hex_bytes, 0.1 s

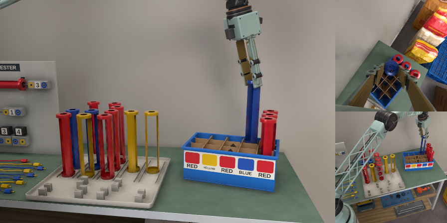R 315 142 1178, 26 96 7, 26 0 -97, 52. Base. Camera 1311, 0 22 98, 100 1 0

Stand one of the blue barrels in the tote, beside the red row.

7C47FE8D9800800800BC6800800800
